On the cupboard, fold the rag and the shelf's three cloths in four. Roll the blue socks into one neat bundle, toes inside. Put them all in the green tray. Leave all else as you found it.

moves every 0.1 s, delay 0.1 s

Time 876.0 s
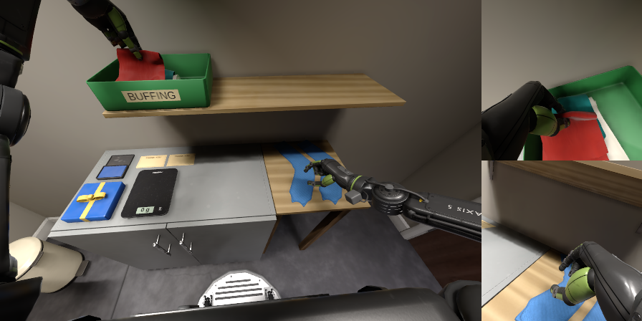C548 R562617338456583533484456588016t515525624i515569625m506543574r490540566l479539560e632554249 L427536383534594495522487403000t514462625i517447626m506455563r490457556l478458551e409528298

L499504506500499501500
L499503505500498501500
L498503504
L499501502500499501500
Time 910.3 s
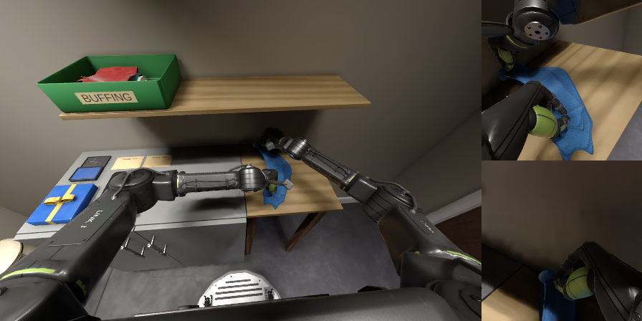C548 R527628397460583539489454588000t516540622i516556624m507545563r490543556l478542551e593593294 L534639335529595489463501407000t517459622i517444624m507455563r490457556l478458551e436585302

R499507501
R499508501499501498500
R500509501498501498500
R500507501498501498500
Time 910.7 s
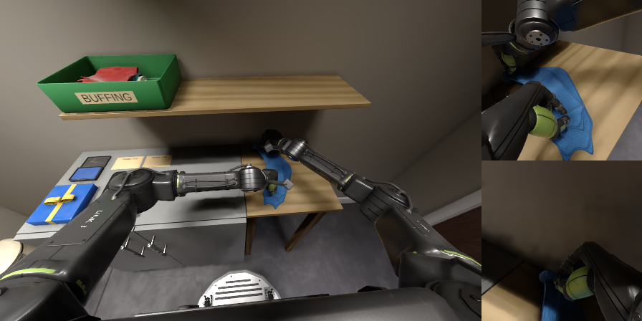C548 R527631397462584538488455588000t516540622i516556624m507545563r490543556l478542551e591593295 L534639335529595489463501407000t517459622i517444624m507455563r490457556l478458551e436585302

R500505499497501497500
R500504498496501497500
R500503497493501496500
R500503495491500496500e500483511
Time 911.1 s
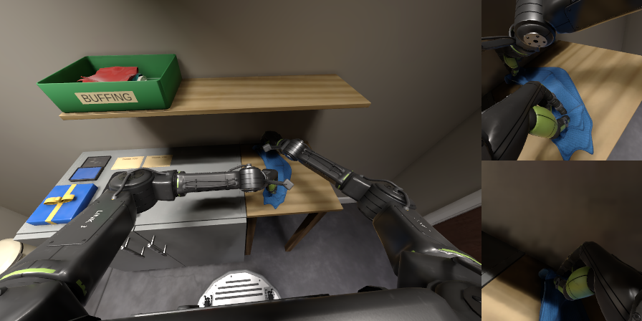C548 R528635397466588533488461591000t516540622i516555623m507545563r490543556l478542551e590593296 L534639335529595489463501407000t517459622i517444624m507455563r490457556l478458551e436585302

R501502494490500495500
R501502494488501495500 L500500499
R500502494487501495500
R500501494488501495500 L499500499
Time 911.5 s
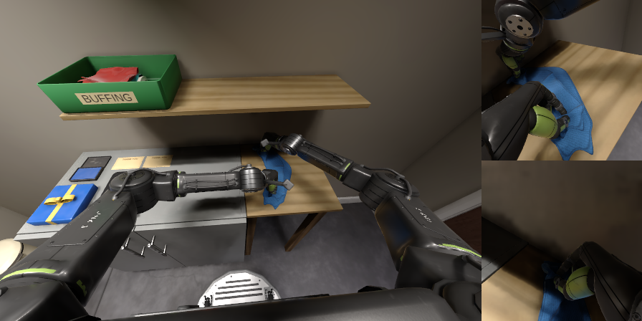C548 R529637395472594520487475596000t516540622i516555623m507545563r490543556l478542551e590586300 L534640335529595489463501407000t517459622i517444624m507455563r490457556l478458551e436585302

R500501494490501496500 L499500499
R500501494491500497500 L499500499
R501500496493500497500
R500499497495500498500
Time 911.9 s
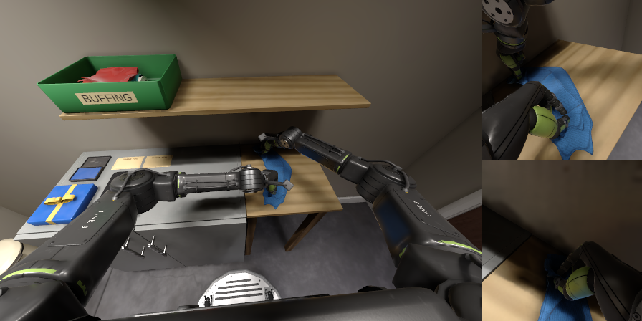C548 R529638392478597504487493599000t516540622i516555623m507545563r490543556l478542551e588582304 L534640335529595489463501407000t517459622i517444624m507455563r490457556l478458551e436585302

R499499498
L499499499
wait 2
R499499502 L498499497t499495499
R499499504t500501500i500499500m500500502r500499502l500500501 L497499494t499500500i500502499m500500502r500501502l500500501
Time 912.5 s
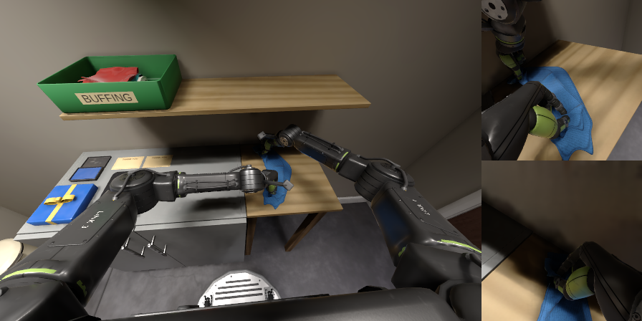C548 R529638391479598500486497599000t516540622i516555623m507545563r490543556l478542551e587581305 L534640335529595489463501407000t517459622i517444624m507455563r490457556l478458551e436585302

R499498504t499494501i499505501m500499508r500499504l501498505 L497499494t499507501i499496501m499501507r500501504l501501503
R499498502t499488502i498511502r500498508 L498499496t499513502i499491502m499500507r500502508l501502505
R498498501t500487502i499511502m500500504l501498506 L499499497t499513501i499490501m500500505
R499499502m499500502r500500504 L499499497m500500502
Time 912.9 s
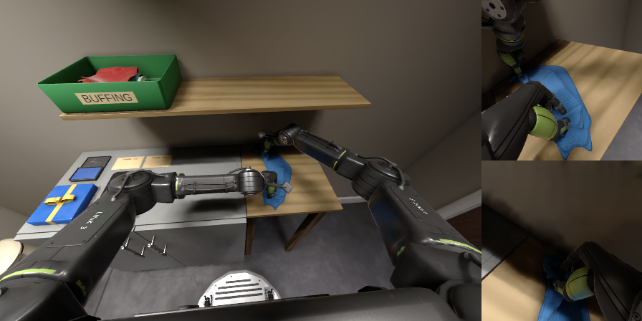C548 R529638393479598500486497599003t515534624i516561625m507544569r490541561l479540555e585581306 L533640333529595489463501407003t516465624i516439625m506456569r490459560l479460554e435586301

R499499502t500494500i500505500m499500502r500500502 L498499496t500506500i499494500m500500502r500500502l500500502
R499498501r500500502l500500501 L498499496t500506500i499494500m500500502r500500502
R499498501t500494500i500505500m500500502l500500501 L498499497m500500502l500500502
R499499501m500500502 L499499497i500497500m500500502
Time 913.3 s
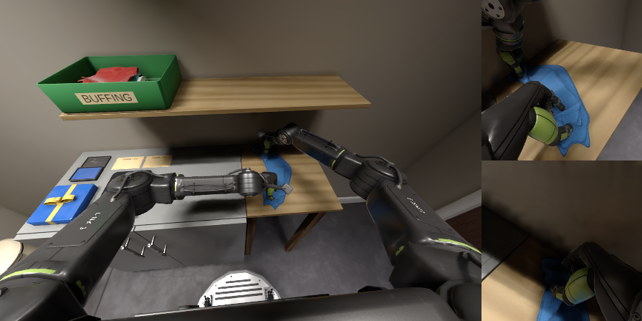C548 R529638394479598500486497599015t515525624i515568625m506544572r490541565l479539559e584581306 L533640332529595489463501407016t515474624i515432625m506456571r490460565l479460557e434586301

Rt500497500
L499499498l500501501
R499498499 Lm500501501
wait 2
R499496498 L499496499
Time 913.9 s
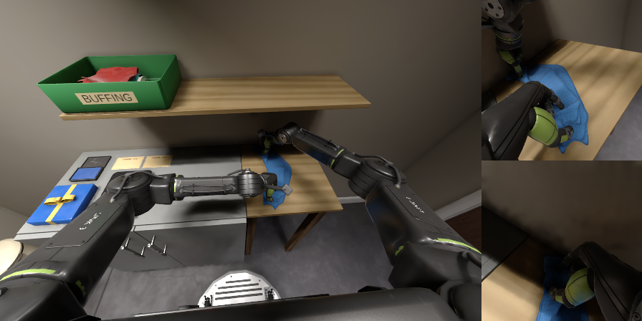C548 R529638395479598500486497599022t515521624i516572626m506544574r490541566l479539560e583581306 L532640331529595489463501407021t515478624i515428625m506457574r490460566l478461560e434586301

R500492498 L499492499
R501488499 L498488499
R501486498 L498486499
R500485497 L498487500
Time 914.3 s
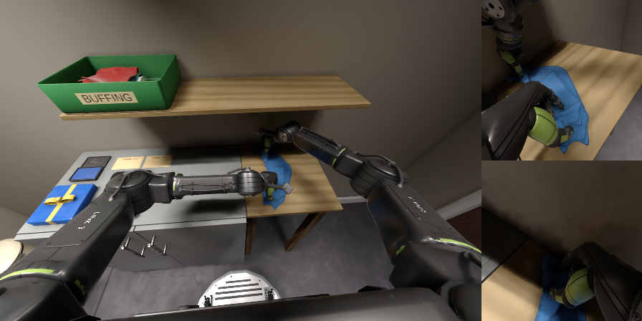C548 R529636395479598500486497599022t515521624i515572626m506544574r490541566l479539560e584580306 L532638331529595489463501407021t515478624i515428625m506457574r490460566l478461560e433585301

R501486497 L499491499
R504488495501500500500 L499495499
R508489493501500501500
R513490489502499502500
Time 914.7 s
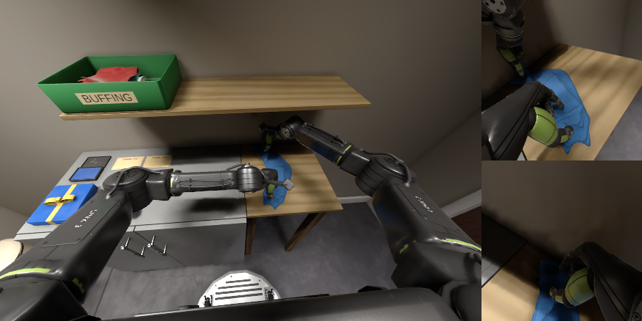C548 R530631394479598501486496599022t515521624i515572626m506544574r490541566l479539560e587578306 L532634331529595489463501407021t515478624i515428625m506457574r490460566l478461560e433583302

R518490486503498503500
R524491483504498504500e531496481
R527491480505498504500
R529491478506498505500
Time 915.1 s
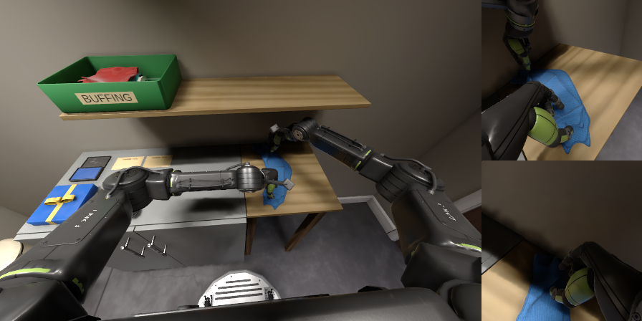C548 R537627390475597504485492599022t515521624i515572626m506544574r490541566l479539560e599577299 L532634331529595489463501407021t515478624i515428625m506457574r490460566l478461560e433583302

R531491477506497506500
R533491476506497506500
R534492476506497506500
R533493477506497506500
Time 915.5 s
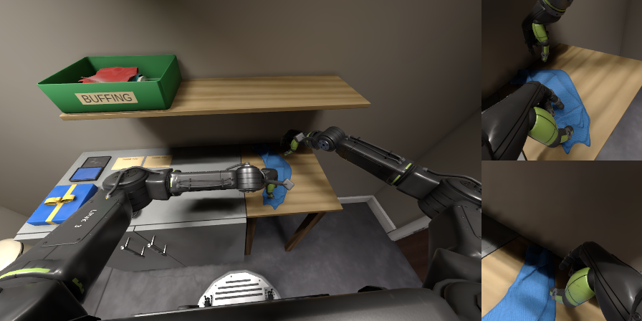C548 R552623379467593514482480596022t515521624i515572626m506544574r490541566l479539560e614575286 L532634331529595489463501407021t515478624i515428625m506457574r490460566l478461560e433583302

R532493478506498505500
R530494479505498505500
R527495480505498505500
R523496483504498504500
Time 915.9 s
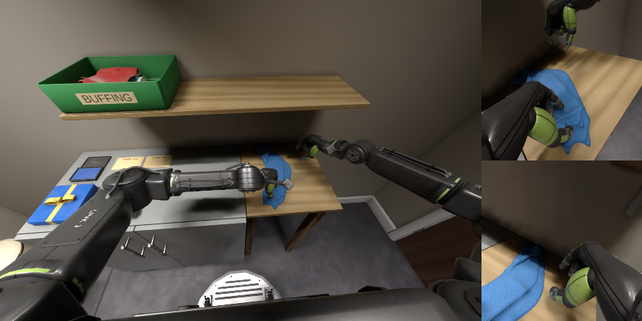C548 R566620370459589520481470593022t515521624i515572626m506544574r490541566l479539560e624570271 L532634331529595489463501407021t515478624i515428625m506457574r490460566l478461560e432583302

R519496486503498503500
R513496490503499502500
R507498494502499501500
R502498497
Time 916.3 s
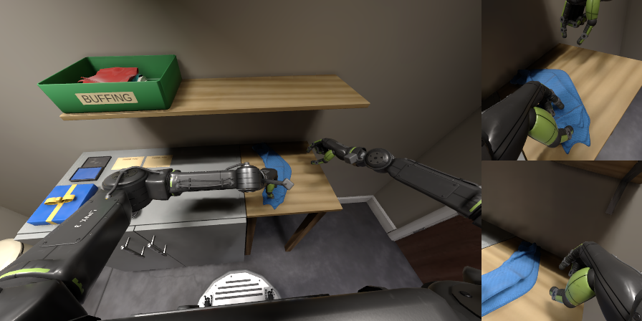C548 R575619365454585525480463591022t515521624i515572626m506544574r490541566l479539560e628567263 L532634331529595489463501407021t515478624i515428625m506457574r490460566l478461560e432583303

hold
hold
hold
R500499497 L501499501t500504500i500497500
R501499496 L503499503500502500500t500507500i500494500
